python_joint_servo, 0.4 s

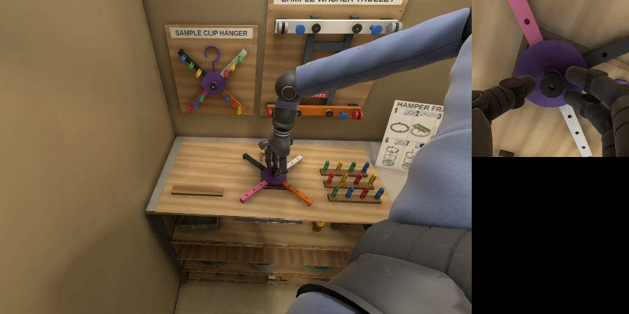R joints -47 113 26 118 -62 2 151, 594 -542 899, 1 1 -100, 95 -31 1, 34, tips 0 -29 176, 15 27 178, -15 28 178. Torso joints 722. Base. Head -32 41. Camera 138 -67 1545, 63 -39 -67, -53 -85 -1
arm.servo_j([-0.818, 1.976, 0.452, 2.059, -1.079, 0.040, 2.633])
arm.gripper.move(0.034)
arm.move_thumb(0.000, -0.029, 0.176)
arm.move_index(0.015, 0.027, 0.178)
arm.move_middle(-0.015, 0.028, 0.178)
torso.move(0.722)
base.move(0.000, 0.000, 0.000)
head.move(-0.562, 0.720)

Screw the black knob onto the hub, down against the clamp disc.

arm.servo_j([-0.763, 2.026, 0.352, 2.059, -1.013, 0.066, 1.871])
arm.move_index(0.015, 0.027, 0.177)
arm.move_middle(-0.015, 0.027, 0.177)
